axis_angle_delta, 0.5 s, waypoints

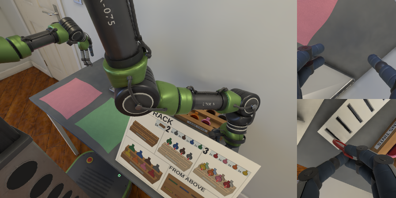R 287 -576 102, 18 11 -98, 82 53 21, 0, tips 0 -5 144, 12 6 146, -12 3 145. L 474 197 168, 17 0 -99, 89 42 16, 69, tips 0 44 146, 12 -43 147, -12 -43 147. Base. Camera -113 -402 661, 65 23 -72, 40 -91 7

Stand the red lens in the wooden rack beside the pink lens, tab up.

right position: 5.4 -0.8 1.2; rotation: 0.00 -0.01 1.00 36.0; thumb: 0.0 0.7 -0.3; index: 0.0 -0.8 -0.4; middle: 0.0 -0.5 -0.2
left position: 0.0 0.0 0.0; gripper: 7.0; thumb: 0.0 0.0 0.0; index: 0.0 0.0 0.0; middle: 0.0 0.0 0.0
base: 0.0 0.0 0.0
